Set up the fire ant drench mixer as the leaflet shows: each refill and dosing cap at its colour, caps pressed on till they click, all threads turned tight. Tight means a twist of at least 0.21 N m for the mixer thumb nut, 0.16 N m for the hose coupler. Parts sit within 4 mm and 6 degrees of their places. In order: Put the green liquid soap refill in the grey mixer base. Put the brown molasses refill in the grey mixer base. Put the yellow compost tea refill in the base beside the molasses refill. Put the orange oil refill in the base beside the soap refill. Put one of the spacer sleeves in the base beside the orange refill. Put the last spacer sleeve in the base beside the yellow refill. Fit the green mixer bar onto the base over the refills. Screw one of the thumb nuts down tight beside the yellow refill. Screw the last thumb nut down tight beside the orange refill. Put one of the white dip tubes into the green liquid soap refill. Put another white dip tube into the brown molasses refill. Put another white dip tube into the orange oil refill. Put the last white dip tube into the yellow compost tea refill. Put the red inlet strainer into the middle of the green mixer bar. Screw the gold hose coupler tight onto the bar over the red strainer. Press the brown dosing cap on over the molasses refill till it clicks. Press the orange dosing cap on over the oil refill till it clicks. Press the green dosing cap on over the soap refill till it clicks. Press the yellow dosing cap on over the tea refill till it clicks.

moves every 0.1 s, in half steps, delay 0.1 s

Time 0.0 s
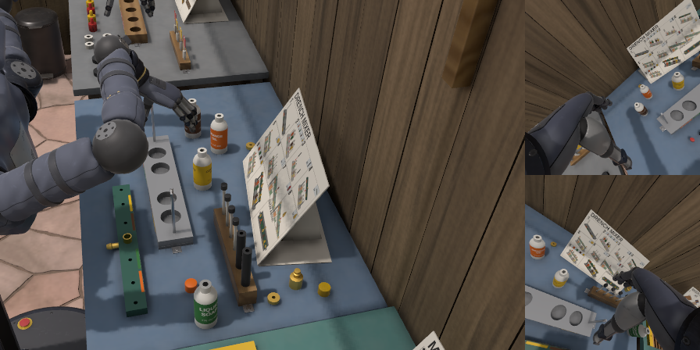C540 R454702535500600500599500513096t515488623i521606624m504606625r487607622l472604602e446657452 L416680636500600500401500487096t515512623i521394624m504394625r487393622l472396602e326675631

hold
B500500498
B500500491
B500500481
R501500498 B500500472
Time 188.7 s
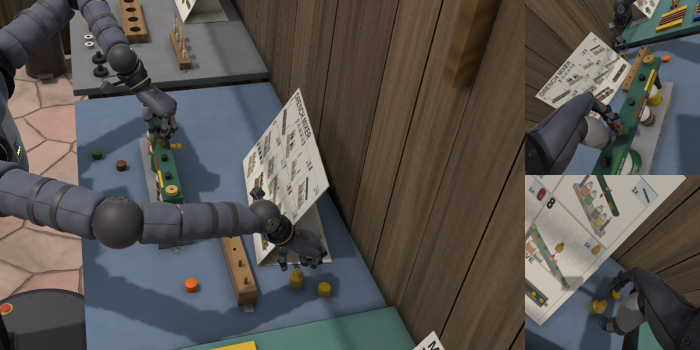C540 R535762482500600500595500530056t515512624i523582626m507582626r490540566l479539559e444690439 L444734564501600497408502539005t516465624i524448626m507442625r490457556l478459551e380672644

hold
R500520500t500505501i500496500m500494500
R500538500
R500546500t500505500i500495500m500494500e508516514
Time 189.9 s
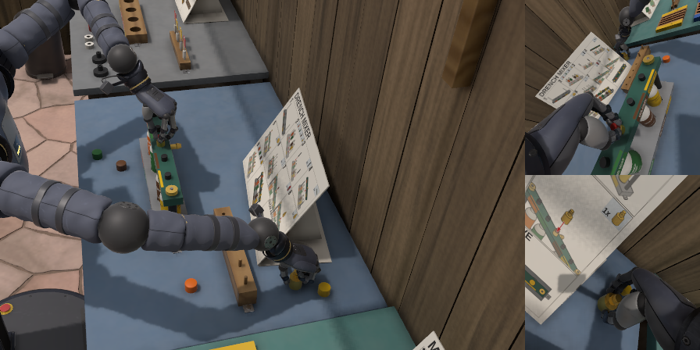C540 R535775482500600500595500530030t515523625i523568626m506567626r490540566l479539559e446696442 L444734564501600497408502539005t516465624i524448626m507443625r490457556l478459551e380672644

Rt500506498i500497499m500495498
Rt501514497i499494498m499491497r500500498l500500498
Rt502521494i499492497m499489496r500500497
R500494500l501500497 Lt501490497i499503499m499506498
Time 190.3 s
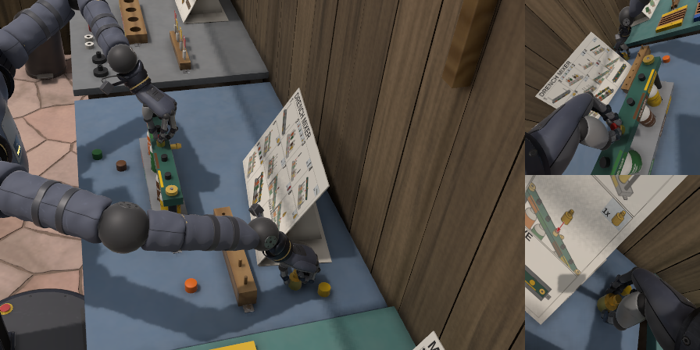C540 R535775482500600500595500530027t515523625i524565626m507566625r490540566l479539559e446696442 L444734564501600497408502539005t516465624i524448626m507443625r490457556l478459551e380672644

R498472499i499491498r500500497 L500498500t500497499i500501499m500502499
R495444501i499491497r500500497l501501498 Lt500501500i500499500m500499500
R475414507t501521494i498490497m500489496l500500498 L499498502t500502500i500498500m500498500
R455394513r500500497l500500498e473440452 L499496502t500503500i500497500m500497500
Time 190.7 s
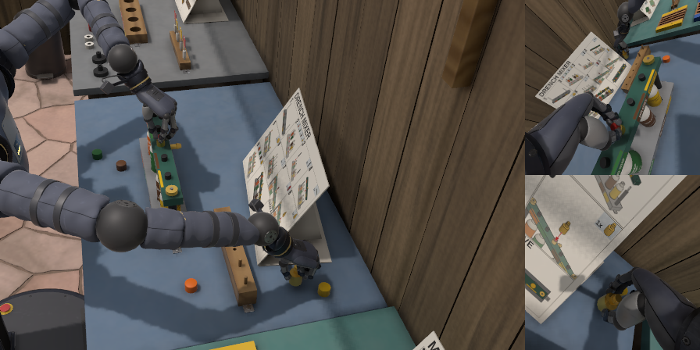C540 R535769482500600500595500530025t515525624i524565626m506565625r490540562l479540556e445693440 L444734564501600497408502539007t516467624i525447626m507442625r490457556l478459551e380671644

R435392520500498500500i498490497l500500498e465444445 Lt500504500i500496500m500496500
R418400529500496500500r500501497l500501498 L498494499t500511500i500483500m500489500r500502504l500500503
R409412537499496502500 L498478499t499518500i500476500m500482500l500501503
R403422543499496502500 L496458502t499516500i499483500m500483500r500502507l501502506
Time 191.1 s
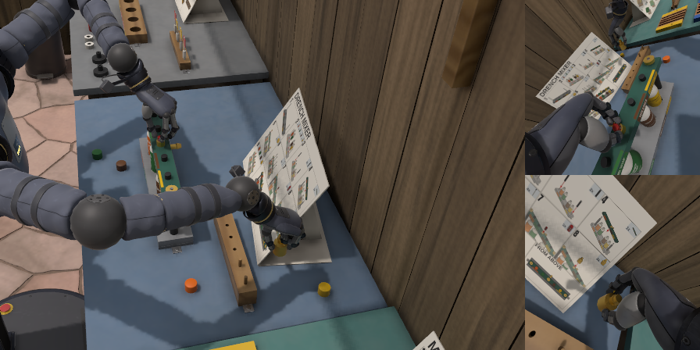C540 R521747486501600500595499531025t515525624i523565625m506565626r490540559l479540553e437680429 L444733564501600497408502539018t516472624i525441626m507436626r490458556l478459551e380671644

R400430553499494502500r500501498l500501498 L480438514500508500500t499509500i499488500l500501504
R399436559 L459432527502518501500r500500504l500500503
R399440566501496503500 L434454545502528501500t500501500m499499500r500500502l500500502e420500542
R400444573501494503500r500502499e491458511 L415486559502536501500r500500502
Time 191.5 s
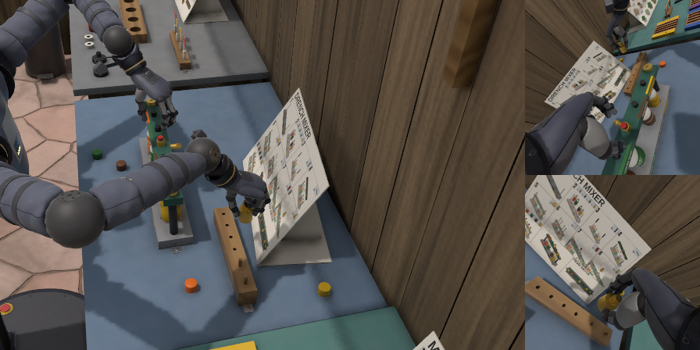C540 R500731497501600500594499534025t515525624i523565625m506565626r490541556l478541551e431672423 L440721567501600498411502545052t515487625i524421626m507419626r490459563l478460557e373668647

R403452580499494502500e498452527 L411526562502538501500r500500502
R404458585499494502500 L418560557502538501500l500500501
R408464590499494502500 L433586547502532501500
R414470593499494502500 L448600537502524501500
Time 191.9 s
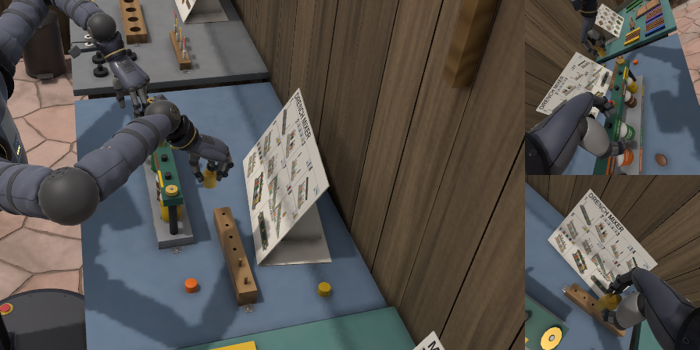C540 R478720514501600500592499538025t515525624i523565625m506565626r490543556l478541551e430662428 L421725580501600499427501568053t515487624i524419626m506419626r490459565l478460559e351678658

R419476596e516450581 L461610528502518501500l501501501
R422480603502496501500e513450593 L470612520502514501500
R428486608502494501500e511458604 L479606513502508501500
R434496610499494502500e509468612 L488596509500504500500
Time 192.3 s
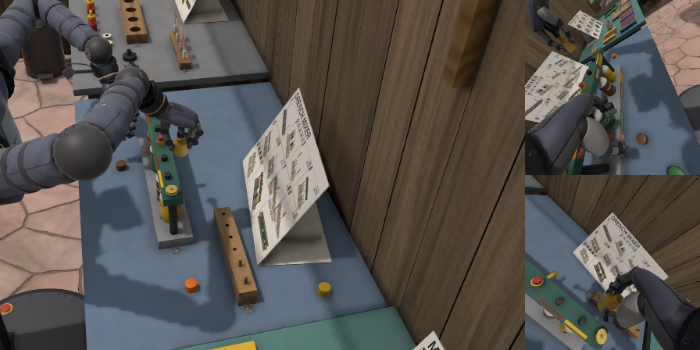C540 R460714536501600500591499541025t515525624i523565625m506565626r490543556l478541551e433652445 L412748586500600500438500578053t515488625i524419626m506419626r490459566l479461560e341690661

R444508604499494502500e507482611 L495580504500502500500
R455520594e506494601 L497564501
R471532569502496501500 L498544499
R484538544 L500526500
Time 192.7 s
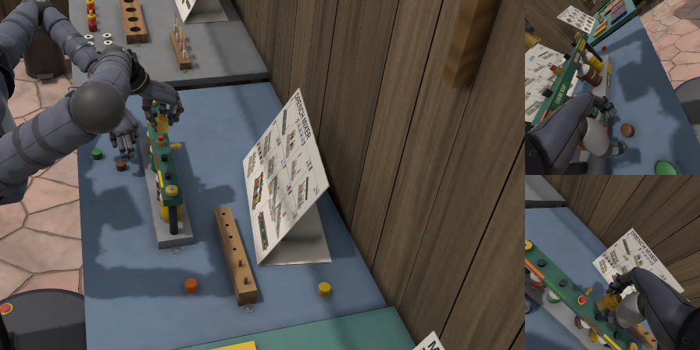C540 R448715556500600499590501545025t515525624i523565625m506565626r490543556l478541551e435647470 L410765588500600500439500579053t515488625i524419626m506419626r490459566l479461560e343695661

R493534519 L501512498
R498526503
R500516500
R500510500501500498500
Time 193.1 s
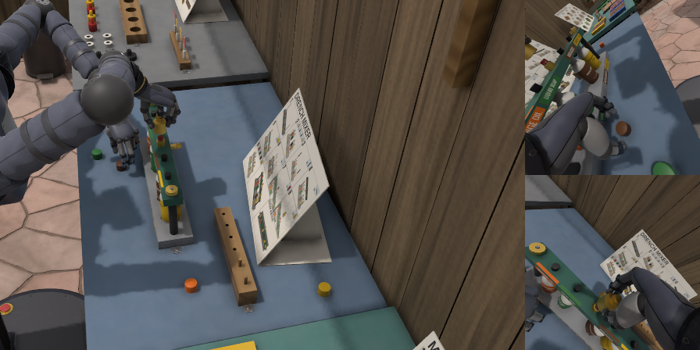C540 R445724565500600500589501546025t515525624i523565625m506565626r490543556l478541551e437650477 L410771587500600500439500579053t515488625i524419626m506419626r490459566l479461560e344696661

hold
hold
hold
hold
R499502497
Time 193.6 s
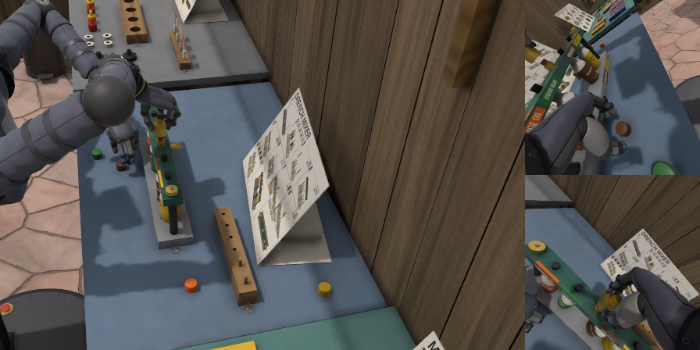C540 R445725565500600500589500546025t515525624i523565625m506565626r490543556l478541551e437650478 L410770587500600500439500579053t515488625i524419626m506419626r490459566l479461560e344696661

R499506497
R498510499
R498510499
R500510500
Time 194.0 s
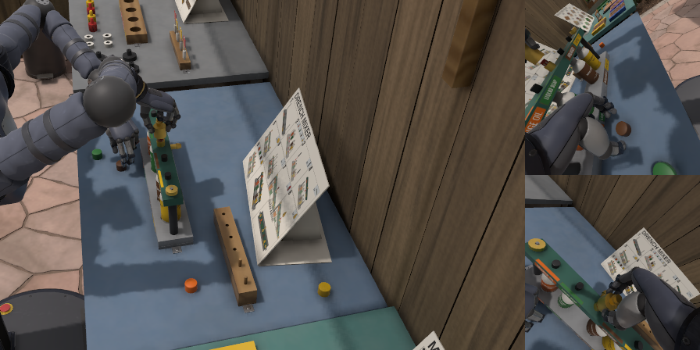C540 R444727565500600500589500546025t515525624i523565625m506565626r490543556l478541551e437651478 L410770587500600500439500579053t515488625i524419626m506419626r490459566l479461560e344696661

R500510500
R500508500
hold
hold
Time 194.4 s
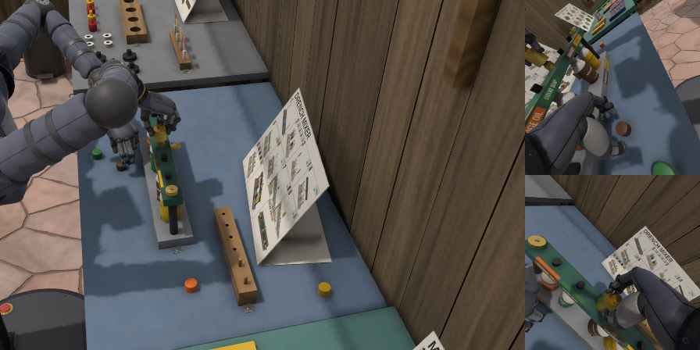C540 R445729565500600500589500546025t515525624i523565625m506565626r490543556l478541551e438652478 L410770587500600500439500579053t515488625i524419626m506419626r490459566l479461560e344696661

R498500499
R500510500
R500520500500504500500
R501518498500524500500
R501510498500546500500e487490546
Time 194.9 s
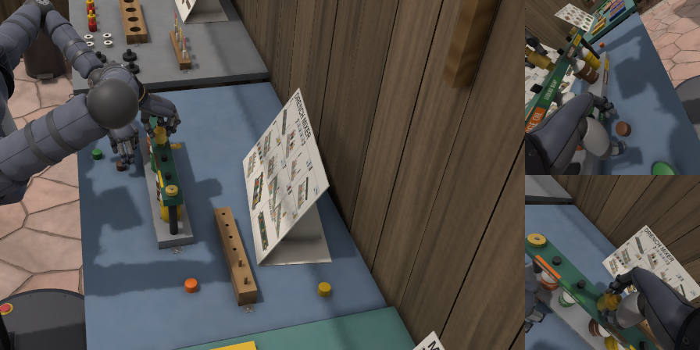C540 R444731565500600500589500545025t515525624i523565625m506565626r490543556l478541551e438653480 L410770587500600500439500579053t515488625i524419626m506419626r490459566l479461560e344696661

R500502500500564500500e480488562
R500500500498576499500
R501500498500580500500
R501500498500576500500e495524557
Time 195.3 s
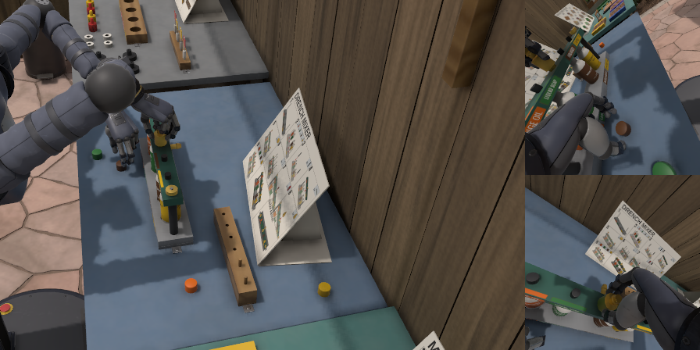C540 R445732565500600500600500500025t514525624i524565625m506565626r490543556l478541551e435652492 L410770588500600500439500579053t515488625i524419626m506419626r490459566l479461560e344696661

R500500500500546500500
R500500500499516502500
hold
hold
